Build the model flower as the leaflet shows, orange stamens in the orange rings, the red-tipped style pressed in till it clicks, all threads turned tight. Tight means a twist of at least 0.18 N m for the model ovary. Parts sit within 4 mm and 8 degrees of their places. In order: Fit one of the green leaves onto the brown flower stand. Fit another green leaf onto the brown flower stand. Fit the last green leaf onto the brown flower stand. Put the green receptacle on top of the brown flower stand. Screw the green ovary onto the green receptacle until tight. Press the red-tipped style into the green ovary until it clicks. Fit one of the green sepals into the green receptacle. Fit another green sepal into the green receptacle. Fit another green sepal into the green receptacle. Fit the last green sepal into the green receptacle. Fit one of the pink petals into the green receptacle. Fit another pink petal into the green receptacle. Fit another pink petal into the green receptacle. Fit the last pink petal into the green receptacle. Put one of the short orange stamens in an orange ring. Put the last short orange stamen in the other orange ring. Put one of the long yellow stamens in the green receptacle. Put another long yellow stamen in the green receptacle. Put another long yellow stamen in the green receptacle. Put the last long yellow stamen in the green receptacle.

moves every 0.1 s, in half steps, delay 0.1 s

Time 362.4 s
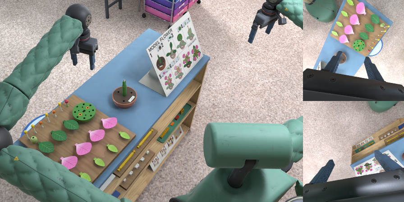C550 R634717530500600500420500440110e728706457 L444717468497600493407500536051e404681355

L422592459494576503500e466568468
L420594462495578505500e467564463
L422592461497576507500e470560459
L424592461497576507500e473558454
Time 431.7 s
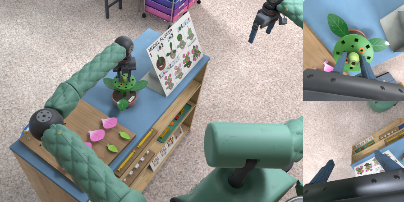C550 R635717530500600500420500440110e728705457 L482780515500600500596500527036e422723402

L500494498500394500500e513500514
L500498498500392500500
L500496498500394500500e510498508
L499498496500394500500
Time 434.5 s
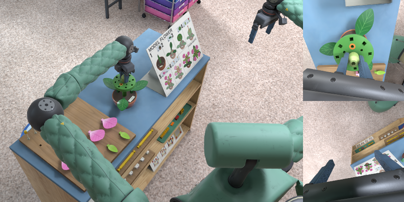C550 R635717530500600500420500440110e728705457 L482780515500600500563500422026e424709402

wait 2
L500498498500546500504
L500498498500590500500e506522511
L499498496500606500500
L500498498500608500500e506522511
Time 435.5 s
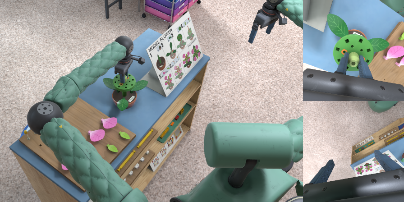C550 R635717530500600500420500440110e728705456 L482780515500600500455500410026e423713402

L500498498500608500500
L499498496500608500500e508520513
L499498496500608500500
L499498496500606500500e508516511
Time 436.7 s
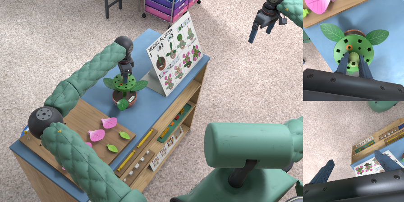C550 R635717529500600500420500440110e728705457 L482780515500600500474500597026e422720402

L499498496500608502500e511516514
L500498498500608500500
L500498498500606500500e510512512
L499498496500608500500
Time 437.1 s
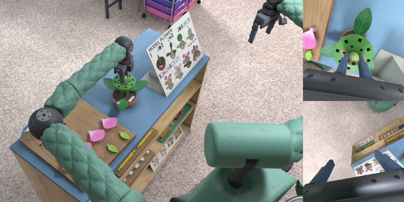C550 R635717530500600500420500440110e728705457 L482780515500600500551500586026e422723402

L499498496500606500500e510508512
L499498496500608500500
L500498498500604500510e510508510
L500498498500574500500
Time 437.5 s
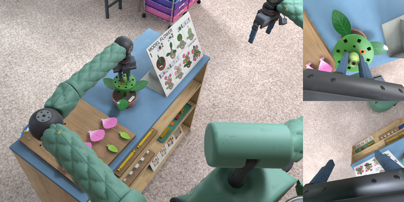C550 R635717530500600500420500440110e728705456 L482780515500600500598500522026e422723402

L499496496500532500500
L501496496
L499496496500498500500
L500496498500466500500
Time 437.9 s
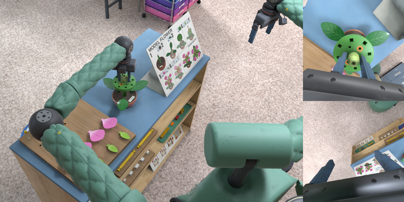C550 R635717530500600500420500440110e728705457 L482780515500600500599500488036e422723402

L500496498500422500500
L501498496500396500500e510500510
L499498496500392500500
L500496498500388502500e512496512
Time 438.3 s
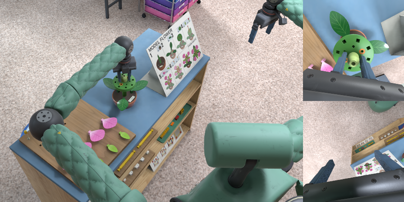C550 R635717530500600500420500440110e728705457 L482781515500600500593500536036e422723402

L499498496500388500500
L499496496500388500500e510498510
L500496498500390500500
L500494498500390500500e513500514
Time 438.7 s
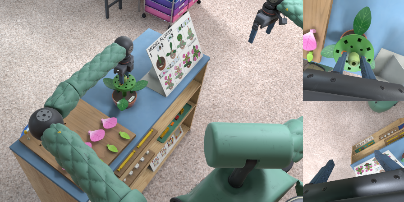C550 R635717530500600500420500440110e728705457 L482781515500600500536500593036e422722402

L499496496500388500500
L500496498502388502500e510494508
L500498498500392502500
L499496496500390500500e513496514
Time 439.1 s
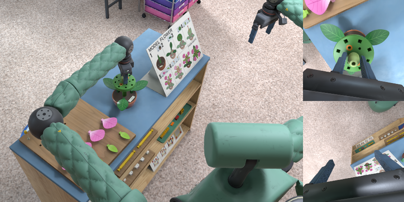C550 R635717530500600500420500440110e728706457 L482780515500600500456500590036e422720402

L499498496500392498500
L499496496502388500500e510496510
L499498496500388500500
L502494498500390500500e512492510
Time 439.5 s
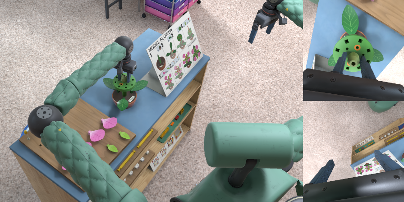C550 R635717529500600500420500440110e728705456 L482781515500600500404500527036e422718402

L500496498500392500500
L500496498502392500500
L499498496502392500500e510496510
L499496496500388500500
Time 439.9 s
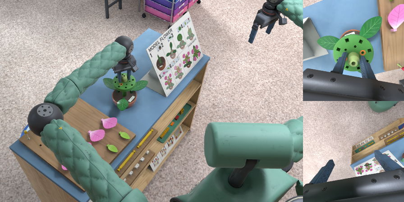C550 R635717530500600500420500440110e728705457 L482780515500600500415500448036e423716402

L499496496500388500500e512492510
L500498498500390500500
L500496498502390500500e512492512
L502496498502390500500
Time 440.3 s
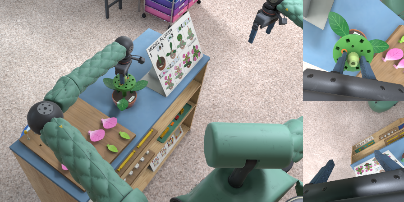C550 R635717529500600500420500440110e728706457 L482780515500600500481500402036e423713402

L501496496500416500494
L499498496500458500500
L499498496500488500494e513502514
hold
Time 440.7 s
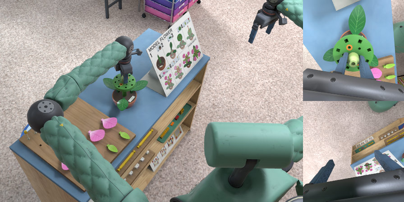C550 R635717529500600500420500440110e728705456 L482780515500600500540500408030e424711402

L499496496500502500494
hold
hold
hold
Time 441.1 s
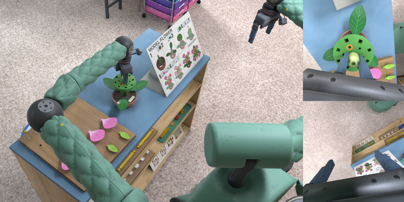C550 R635717530500600500420500440110e728705457 L482780515500600500540500408027e424710402

L500500498500544500500
L500502498500588500500e506526511
L499502496500604500500
L499502496500608500500e506522511
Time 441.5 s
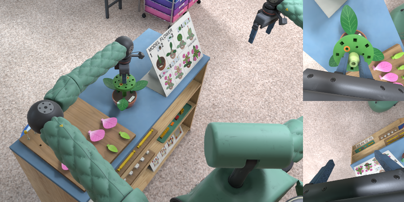C550 R635717529500600500420500440110e728705457 L482780515500600500500500400027e423712402

L499502496500606500500
L500502498500606500500e508522513
L500502498500606500500
L499502496500604500500e508520513
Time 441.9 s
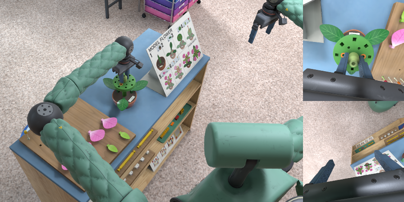C550 R635717529500600500420500440110e728705457 L482780515500600500428500430027e423715402

L499502496500608500500
L499502496500606500500e508520513
L500502498498608500500
L500502498498608500500e510516512
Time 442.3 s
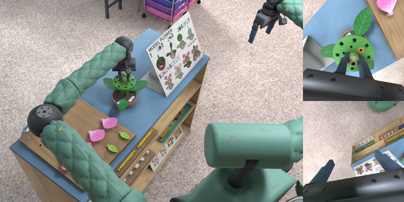C550 R635717530500600500420500440110e728706457 L482780515500600500400500503027e422717402

L500502498500606500500
L500502498500604500500e508518511
L499502496500608500500
L500502498500606500500e508516509
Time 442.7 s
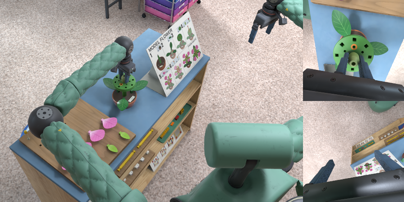C550 R635717529500600500420500440110e728705457 L482781515500600500431500573027e422719402

L500502498500608500500
L500502498500600500500e508516509
L500502498500562500500
hold
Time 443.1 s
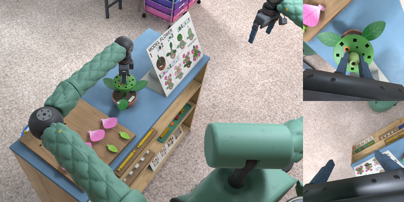C550 R635717529500600500420500440110e728706457 L482781515500600500498500600027e422721402

hold
hold
L499502496500540500500
L499502496500572500500e508512509
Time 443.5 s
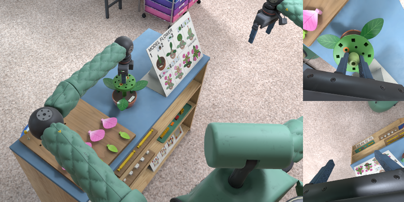C550 R635717529500600500420500440110e728705457 L482781515500600500505500600027e422721403

L500502498500554500500
L502502498500522500500
L500502498500504500504
hold
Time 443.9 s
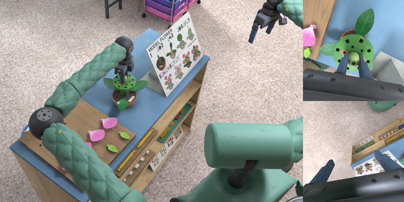C550 R635717529500600500420500440110e728706457 L482781515500600500536500593026e422722403

hold
hold
hold
L499502496500502500510
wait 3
L500496498
